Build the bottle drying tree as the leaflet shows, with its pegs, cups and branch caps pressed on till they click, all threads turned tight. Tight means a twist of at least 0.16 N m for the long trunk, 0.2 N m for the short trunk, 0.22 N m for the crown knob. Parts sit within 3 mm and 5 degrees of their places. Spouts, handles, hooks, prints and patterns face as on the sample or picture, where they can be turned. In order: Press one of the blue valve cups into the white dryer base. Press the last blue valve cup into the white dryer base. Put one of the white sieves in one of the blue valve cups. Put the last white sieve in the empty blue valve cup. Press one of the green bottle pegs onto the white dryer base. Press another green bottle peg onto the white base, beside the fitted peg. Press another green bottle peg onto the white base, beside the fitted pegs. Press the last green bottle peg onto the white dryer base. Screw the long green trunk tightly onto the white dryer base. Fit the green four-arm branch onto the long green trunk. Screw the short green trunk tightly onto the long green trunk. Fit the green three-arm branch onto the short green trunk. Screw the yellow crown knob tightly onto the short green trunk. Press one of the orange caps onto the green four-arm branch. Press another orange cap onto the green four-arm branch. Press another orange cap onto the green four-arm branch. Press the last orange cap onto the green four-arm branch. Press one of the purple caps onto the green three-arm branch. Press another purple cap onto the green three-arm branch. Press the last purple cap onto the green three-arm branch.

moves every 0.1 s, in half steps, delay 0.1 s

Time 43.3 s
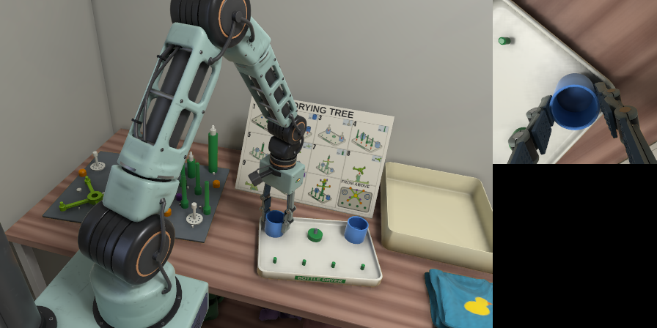C535 R529672437500600500422500562052e490535396

hold
R498496501499500503513
hold
hold
R501500502
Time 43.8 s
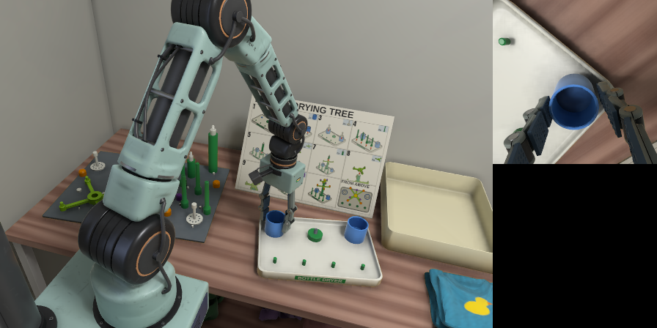C535 R529671437499600500422499562065e490535396

hold
hold
R499486498
R500464500499500498500
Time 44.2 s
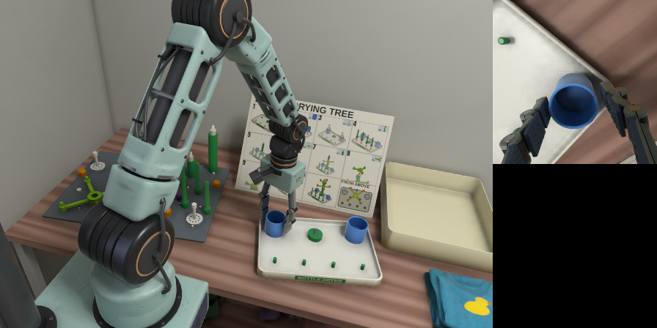C535 R529670437499600500422499562065e490534396

R490444494499498498500
R475436485500494500500
R452444475500486500500
R425466468500476500500
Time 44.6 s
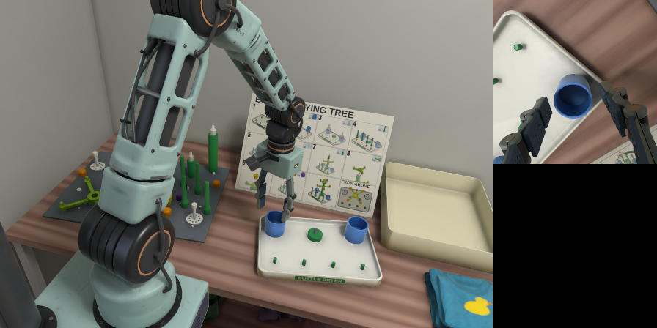C535 R523657434500600500418500558065e482527386

R408486471500472500500
R402498479498470501500
R401504494498468501500
R399506511499466503500
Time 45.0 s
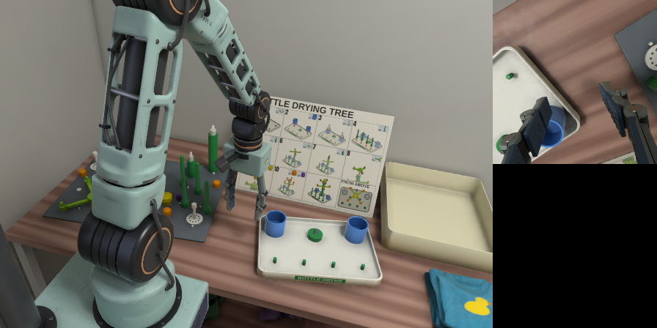C535 R502656430501600500407501538065e473522377

R402504528499466503500
R410506544499468503500
R422508553499472503500
R437512551500476500500
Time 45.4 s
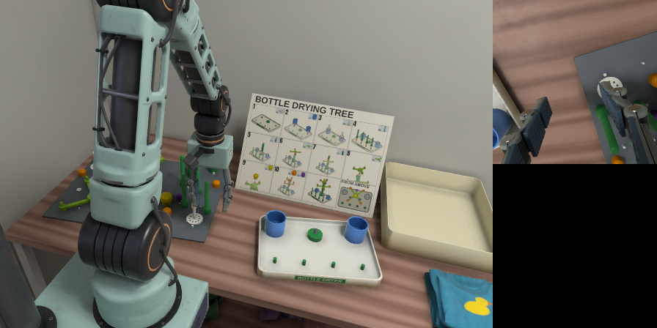C535 R482657438500600500401500514065e469523381

R453514546500482500500
R466516536501488502500
R481514523501492502500
R493506509
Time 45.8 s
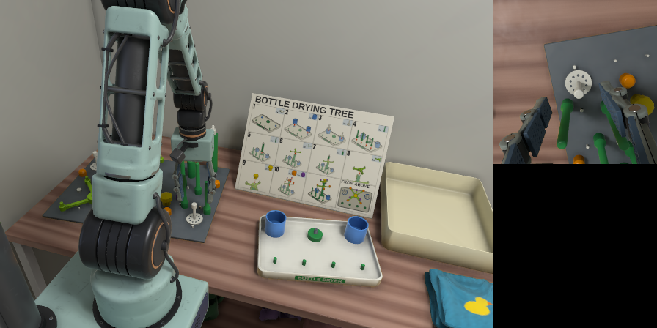C535 R474660446501600499400501503065e468526388

hold
hold
R500500500
R500508500501500502461
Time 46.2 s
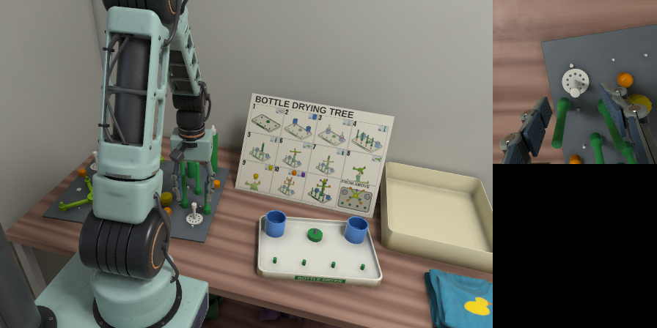C535 R474660446500600500400500503065e468526388

R499522498503500501500
R500532496
R500534496
R500524500
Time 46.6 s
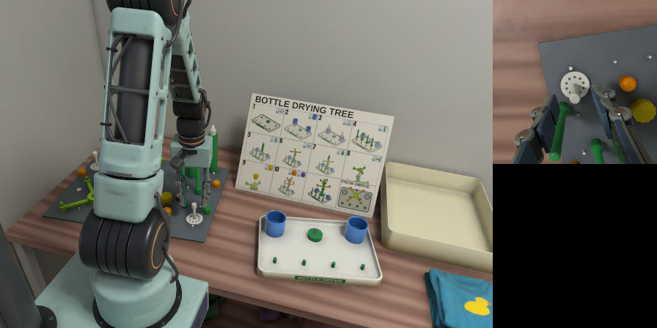C535 R474666446500600501400500503030e468527392

R500510500
R500502500
hold
hold
R500500500500500500474
